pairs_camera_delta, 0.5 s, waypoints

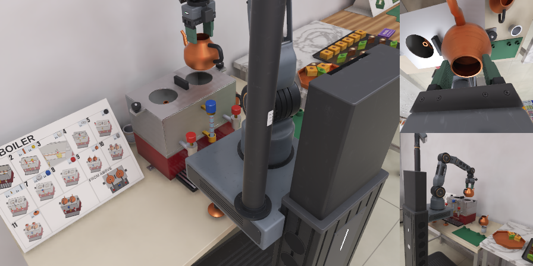R 1 -316 1115, 5 77 64, 74 -46 50, 60. Base. Camera 1604, -5 -77 -63

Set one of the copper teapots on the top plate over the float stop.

position x=-10 y=+39 z=+8 rotation rx=-0.1 ry=+0.4 rz=+0.3 grip=-10 | base forward=+0 left=+0 turn_left=-0.1
